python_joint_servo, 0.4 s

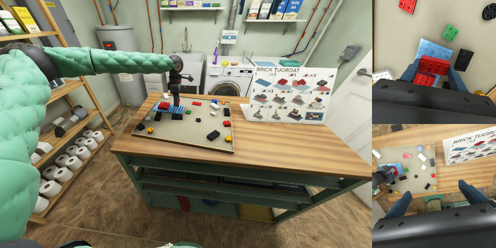R joints 130 36 -101 82 -60 107 -133, 788 -209 487, 0 0 -100, 0 -100 0, 110. L joints 105 35 -106 98 101 -81 -30, 809 115 79, 0 0 -100, -100 0 0, 62. Torso joints 562. Camera 149 6 469, 75 6 -65, 8 -100 0
right.servo_j([2.265, 0.630, -1.765, 1.427, -1.052, 1.864, -2.321])
right.gripper.move(0.110)
left.servo_j([1.830, 0.618, -1.842, 1.710, 1.756, -1.421, -0.516])
left.gripper.move(0.062)
torso.move(0.562)

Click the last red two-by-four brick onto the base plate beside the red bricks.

right.servo_j([2.265, 0.630, -1.765, 1.426, -1.052, 1.865, -2.322])
left.servo_j([1.823, 0.668, -1.846, 1.701, 1.745, -1.427, -0.712])
left.gripper.move(0.053)
